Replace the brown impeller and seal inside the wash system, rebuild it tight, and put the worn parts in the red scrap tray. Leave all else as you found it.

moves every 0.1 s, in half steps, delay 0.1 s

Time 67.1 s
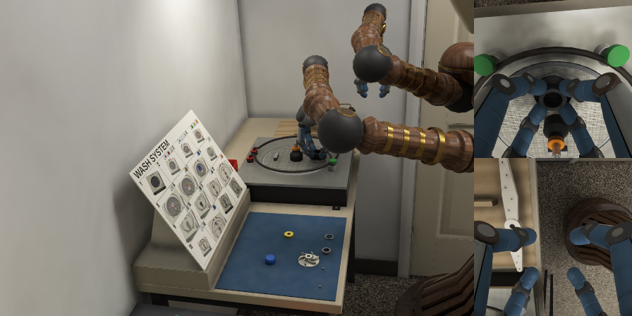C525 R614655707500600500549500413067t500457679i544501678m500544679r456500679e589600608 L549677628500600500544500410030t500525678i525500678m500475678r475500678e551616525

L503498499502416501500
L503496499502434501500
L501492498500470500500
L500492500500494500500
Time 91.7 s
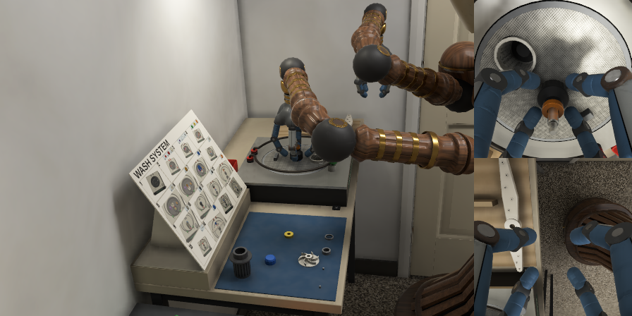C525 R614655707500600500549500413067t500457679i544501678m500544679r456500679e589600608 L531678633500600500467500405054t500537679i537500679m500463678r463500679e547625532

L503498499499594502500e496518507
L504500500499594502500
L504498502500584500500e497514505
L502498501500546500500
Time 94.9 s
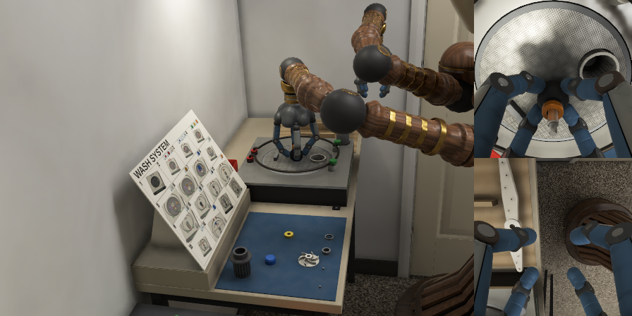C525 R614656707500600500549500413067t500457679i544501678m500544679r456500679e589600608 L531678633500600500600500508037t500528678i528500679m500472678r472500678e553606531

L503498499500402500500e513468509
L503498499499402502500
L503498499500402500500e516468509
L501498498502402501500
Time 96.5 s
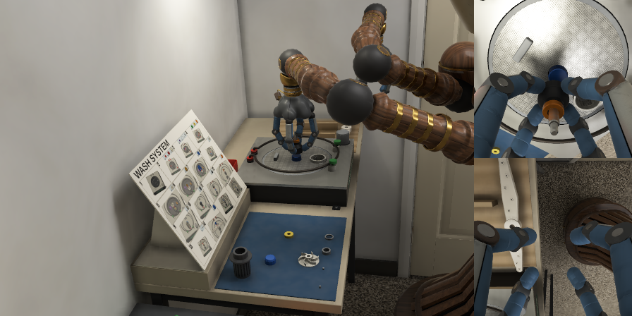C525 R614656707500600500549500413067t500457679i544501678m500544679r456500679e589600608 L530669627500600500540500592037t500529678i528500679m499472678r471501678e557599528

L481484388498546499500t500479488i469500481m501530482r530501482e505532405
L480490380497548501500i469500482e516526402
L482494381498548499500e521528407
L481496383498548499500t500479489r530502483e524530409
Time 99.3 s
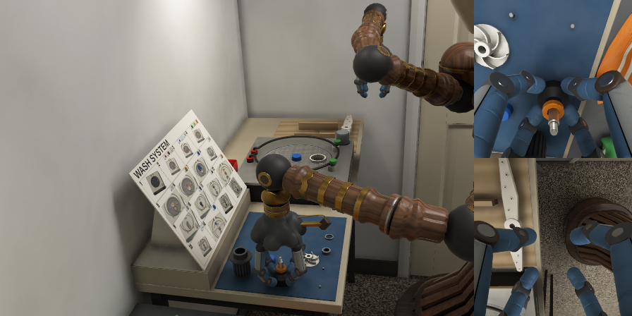C525 R614655707500600500549500413067t500457679i544501678m500544679r456500679e589600608 L507696496500600500563500423037t500529678i528501679m500472678r471501678e598638445

hold
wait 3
L504496505
hold
hold
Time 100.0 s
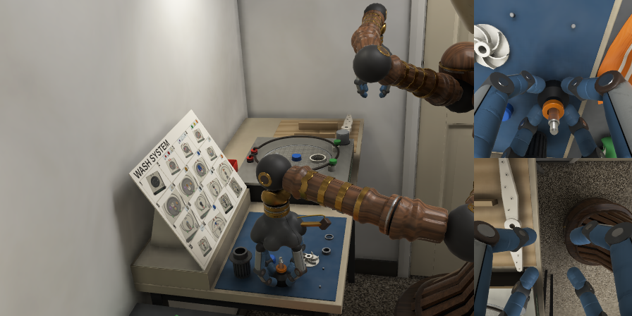C525 R614655707500600500549500413067t500457679i544501678m500544679r456500679e589600608 L507696496500600500563500423037t500529679i528501679m500472678r471501678e598638445

hold
Lt500492496i488500495m500511495r511501495
Lt500499500i499500500m500501500r501500500
Lt500501500i501500500m500499500r499500500
Lt500501500i501500500m500499500r499500500
Lt500502499i502500499m500498499r498500499
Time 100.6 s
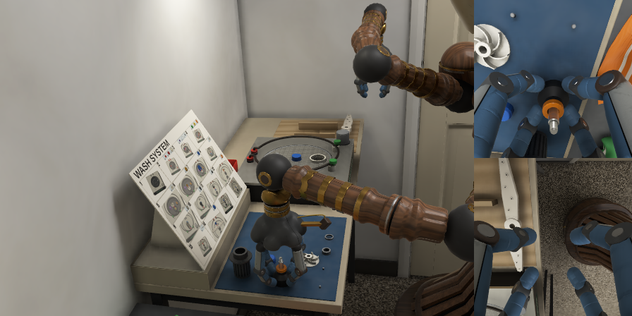C525 R614655707500600500549500413067t500457679i544501678m500544679r456500679e589600608 L507695496500600500563500423041t500530679i530501680m500470679r469501679e598638445

Lt500502499i502500499m500498499r498500499
Lt500506500i507500500m500494500r494500500
Lt500505500i506500500r495500500
Lr497500501
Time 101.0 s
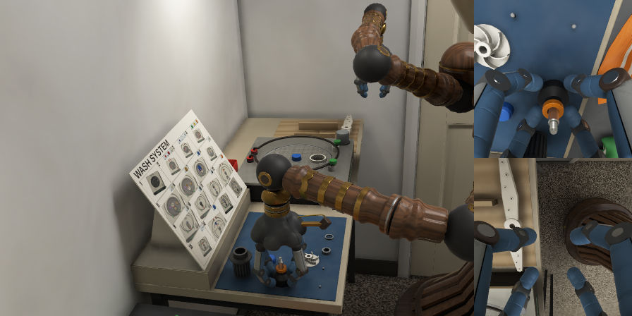C525 R614655707500600500549500413067t500457679i544501678m500544679r456500679e589600608 L507695496500600500563500423049t500535679i534501679m500466678r465501678e598638445

hold
Li500499500
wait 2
L502472501t500504501i504500500m500495500r495499500
L502444501
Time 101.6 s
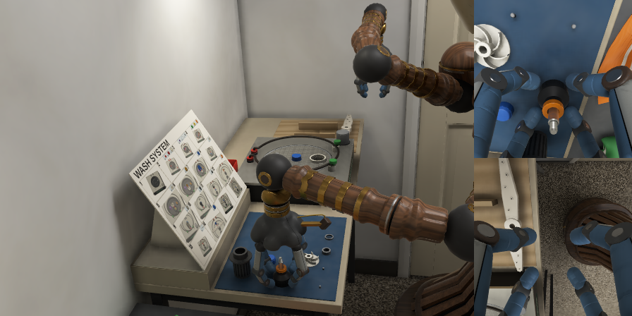C525 R614655707500600500549500413067t500457679i544501678m500544679r456500679e589600608 L508695496500600500563500423054t500537678i537500679m500463679r464501679e598638445

L503420504i504500500e492458511
L504406509e492448514
L513406534e488450518
L523418567500502500500e482448525
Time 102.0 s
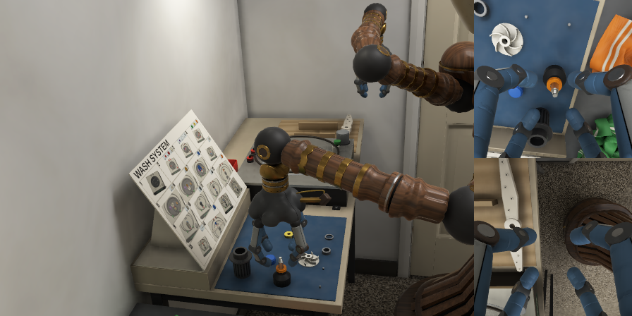C525 R614655707500600500549500413067t500457679i544501678m500544679r456500679e589600608 L508677497499600500563500423062t500541679i541500679m500459679r459500679e597629446

L531444594498504499500e486430531
L536468610498504499500e479440534
L539484618501504498500e470468534
L539490618503504499500e462484537
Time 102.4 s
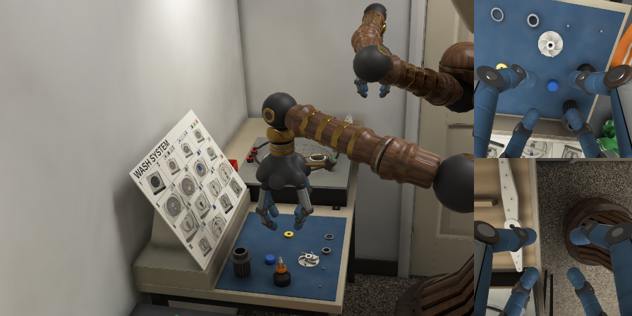C525 R614655707500600500549500413067t500457679i544501678m500544679r456500679e589600608 L513667515499600499562499421062t500541679i541500679m500459679r459500679e594616452

L540496617503504499500e459490539
L541498618501506498500e453490545
L540500619e447500549
L539500621502504501500e441508555
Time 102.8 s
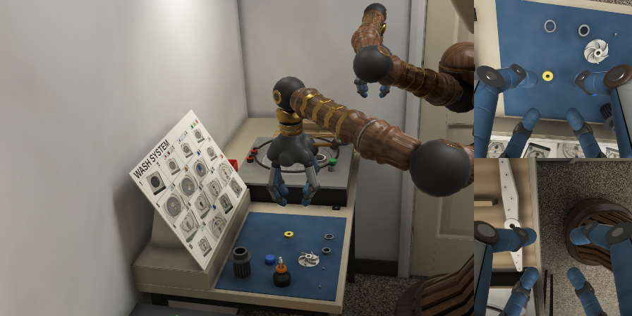C525 R614655707500600500549500413067t500457679i544501678m500544679r456500679e589601608 L523666544500600499559499419062t500541679i541500679m500459679r459500679e586611461

L539500618502504501500e443504560
L540498617503504499500e448494567
L539498618503506499500e450490573
L539498618e450488580
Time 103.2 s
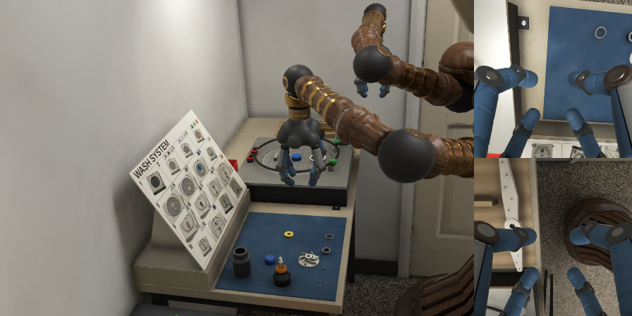C525 R614656707500600500549500413067t500457679i544501678m500544679r456500679e589601608 L531666570500600499557500418062t500541679i541500679m500459679r459500679e574610474

L540498617500504500500e452488585
L540500617501504498500e456488590
L539502618503504499500e459492594
L540504617502504501500e462494596
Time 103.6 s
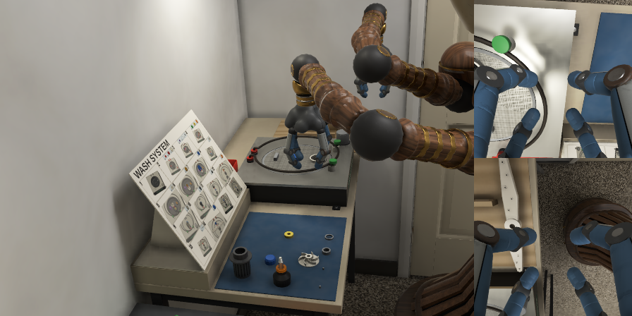C525 R614655707500600500549500413067t500457679i544501678m500544679r456500679e589601608 L539666596500600499554499416063t500541679i541500679m500459679r459500679e564606493

L540510612502504501500e461512597
L536516606502506501500e463524594
L530526591e470526581
L523532571e479520564
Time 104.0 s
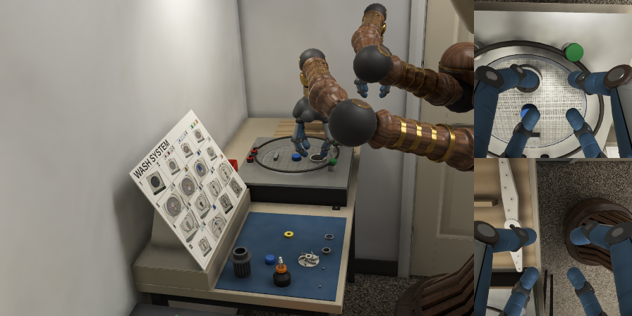C525 R614656707500600500549500413067t500457679i544501678m500544679r456500679e589601608 L545669617500600499551499414063t500541679i541500679m500459679r459500679e556607515

L518536543502502501500e486520538
L511534522e491520518
L505520507
L502506501
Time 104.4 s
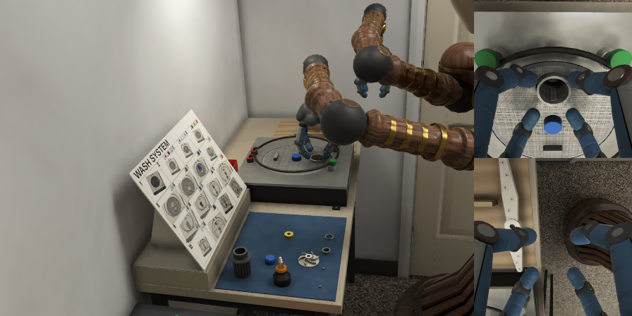C525 R614656707500600500549500413067t500457679i544501678m500544679r456500679e589601608 L549677629500600499550499414063t500541679i541500679m500459679r459500679e552610525

hold
hold
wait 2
L501500498
hold
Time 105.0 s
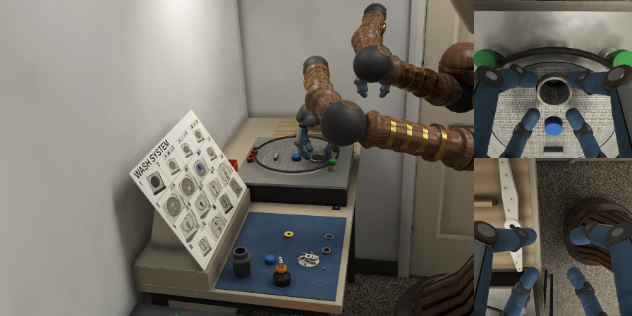C525 R614655707500600500549500413067t500457679i544501678m500544679r456500679e589601608 L549677629500600500550500413063t500541679i541500679m500459679r459500679e552611525

hold
L503498499
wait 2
L503502499
L503504499
L503506499
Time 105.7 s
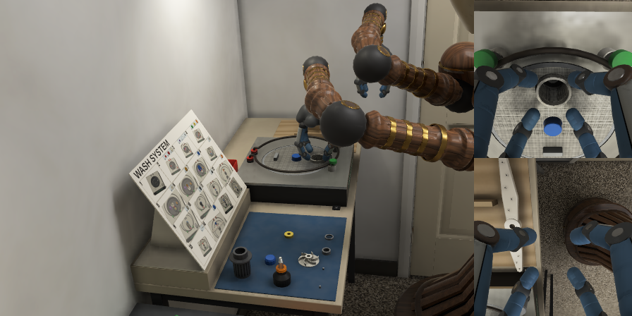C525 R614655707500600500549500413067t500457679i544501678m500544679r456500679e589601608 L549678628500600500550500413063t500541679i541500679m500459679r459500679e552611525

L503508499
L503508499
L502508501
L502508501
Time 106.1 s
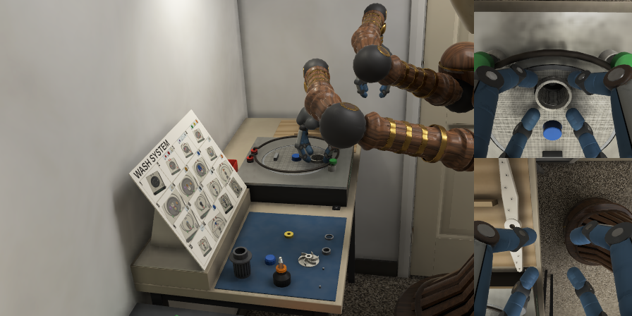C525 R614655707500600500549500413067t500457679i544501678m500544679r456500679e589601608 L549679628500600499550500413063t500541679i541500679m500459679r459500679e552612525

L502508501
L503498499
Lt500501500
hold
hold
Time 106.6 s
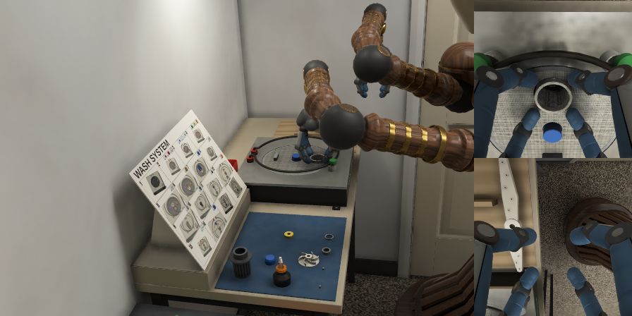C525 R614655707500600500549500413067t500457679i544501678m500544679r456500679e589601608 L549680628500600500550500414063t500542679i541500679m500459679r459500679e552613525

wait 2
Lt500498500i500501500m500501500r502500500
Lt500494500i495500500m500505500r506500500
hold
Lt500494500i495500500m500505500r506500500
Lt500494500i495500500m500505500r506500500
Lt500494500i495500500m500505500r506500500
Lt500497499i497500499m500503499r504500499
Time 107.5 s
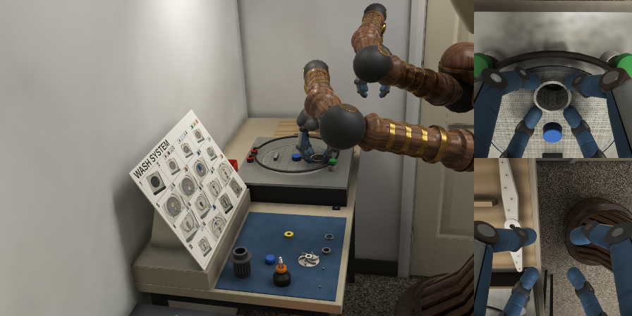C525 R614655707500600500549500413067t500457679i544501678m500544679r456500679e589601608 L549680628500600500550500413052t500535679i536500679m500463679r464500679e552613525

Lt500493496i490500495m500510495r511501495
Lt500488494i483500492m500518492r518501491
L502500501t500486493i481500491m500520491r520500490
hold
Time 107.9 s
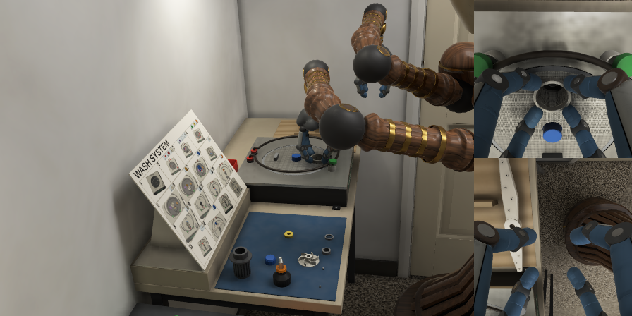C525 R614656707500600500549500413067t500457679i544501678m500544679r456500679e589601608 L549680628500600499550500413048t500533679i535500679m500465679r467500679e552613525

hold
L503478499
L503454499
L501428498e511470501
L496414491e514464494
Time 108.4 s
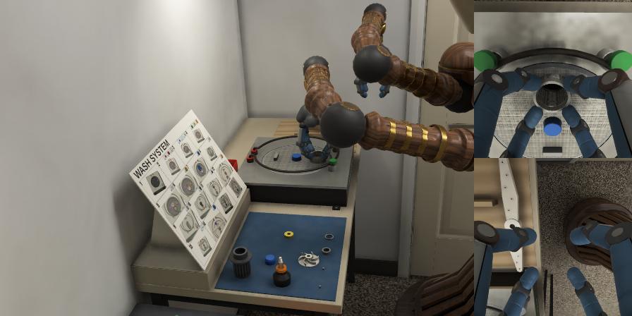C525 R614655707500600500549500413067t500457679i544501678m500544679r456500679e589601608 L549676628500600500550500414047t500532678i534500678m500465679r467500679e552611525

L475420457500498500500e518470467
L457438424500496500500e518484437
L444460402501494498500e517498421
L439478394498492499500e518506419
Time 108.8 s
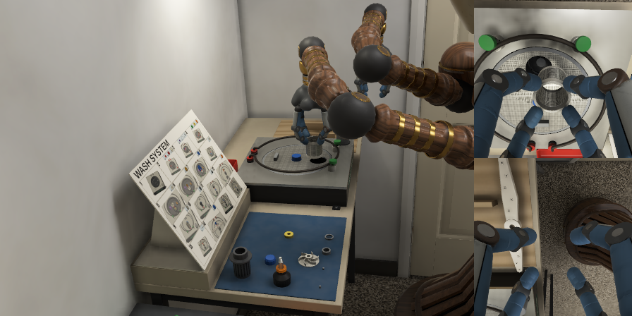C525 R614656707500600500549500413067t500457679i544501678m500544679r456500679e589601608 L544659620499600500551501414047t500532678i534500678m500465679r467500679e556604517

L439490394498492499500e520514420
L440494395498494499500e522516425
L439496397499494502500e522518430
L439498397499494502500e522516437
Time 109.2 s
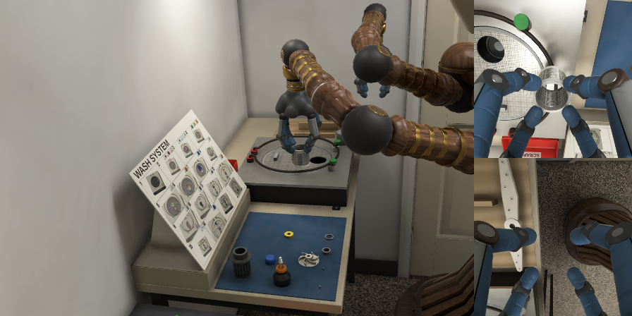C525 R614655707500600500549500413067t500457679i544501678m500544679r456500679e589601608 L532656599501600501555500417047t500532678i534500678m500465679r467500679e561607499

L440500395497494501500e521516443
L439500394497494501500e520516450
L438502396497494501500e520516454
L439506397497492501500e519518460
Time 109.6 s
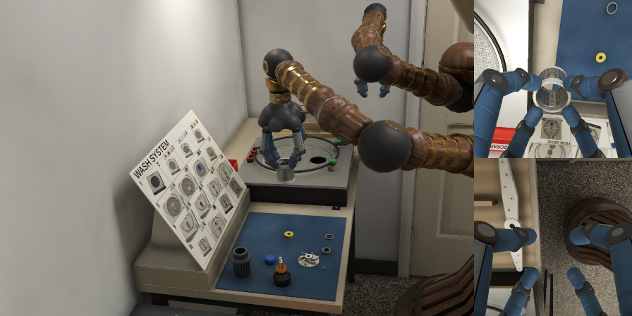C525 R614655707500600500549500413067t500457679i544501678m500544679r456500679e589600608 L516656572500600501559500419047t500532678i534500678m500465679r467500679e567610485

L440518400499492502500e515524463
L442532405499494502500e512530465
L450552416499494502500e506536472
L460570431497494501500e504542475
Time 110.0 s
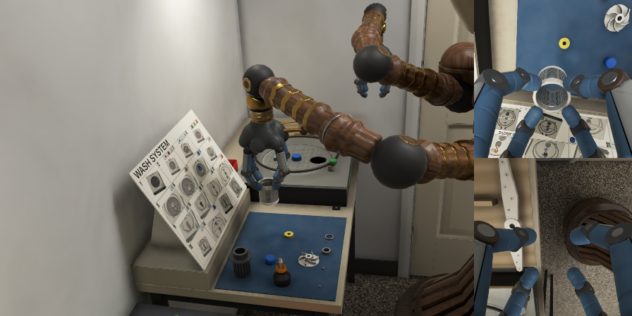C525 R614655707500600500549500413067t500457679i544501678m500544679r456500679e589600608 L503660550501600501563500423047t500532678i534500678m500465679r467500679e571615475

L473576454496494503500e501544480
L485574476498496504500e500542484
L496562491499498502500e498532490
L501546498e496528495
